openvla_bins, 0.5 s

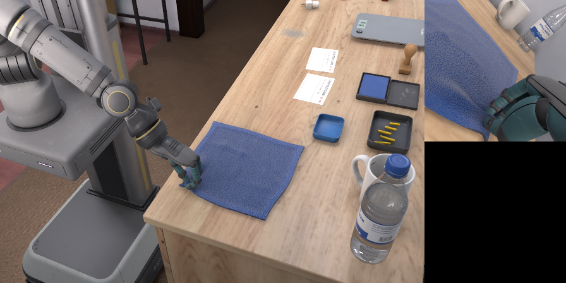R -50 80 843, 9 75 65, 88 24 -40, 0, tips 13 38 101, 18 49 105, 3 46 103. Camera 1411, -5 -75 -66

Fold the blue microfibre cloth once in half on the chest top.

132 116 114 128 128 127 0 128 129 127 128 127 128 128 127 127
